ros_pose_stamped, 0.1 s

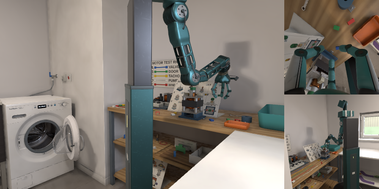R 478 155 166, 2 10 -99, -69 -72 -9, 48, tips 0 -32 153, 28 16 152, -28 16 153. Base. Camera -283 -900 296, 20 97 -10, 98 -20 0
pose: {position: {x: 0.4782, y: 0.1547, z: 0.1660}, orientation: {x: -0.927, y: 0.372, z: 0.012, w: 0.051}}
gripper: {position: 0.0477}
thumb: {thumb_x: 0.0000, thumb_y: -0.0320, thumb_z: 0.1527}
index: {index_x: 0.0280, index_y: 0.0162, index_z: 0.1525}
middle: {middle_x: -0.0278, middle_y: 0.0160, middle_z: 0.1526}
base: {forward: 0.0000, left: 0.0000, turn_left: 0.000}

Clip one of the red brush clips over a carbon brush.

pose: {position: {x: 0.5051, y: 0.1323, z: 0.1470}, orientation: {x: -0.901, y: 0.426, z: -0.013, w: 0.078}}
thumb: {thumb_x: 0.0000, thumb_y: -0.0320, thumb_z: 0.1526}
index: {index_x: 0.0284, index_y: 0.0158, index_z: 0.1524}
middle: {middle_x: -0.0279, middle_y: 0.0160, middle_z: 0.1525}
base: {forward: 0.0000, left: 0.0000, turn_left: 0.001}
